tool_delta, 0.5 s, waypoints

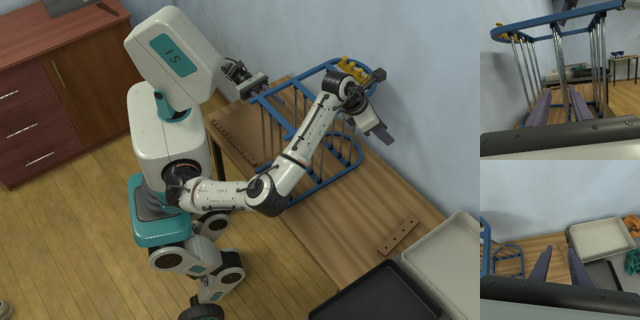R 313 971 849, 56 82 12, 21 0 -98, 36. L 41 1266 1276, 63 0 -78, -78 0 -63, 40. Base. Camera 2189, -6 78 63, 100 8 0

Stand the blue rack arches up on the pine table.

R510537507500500500500 L500502550492500500500 B500500500
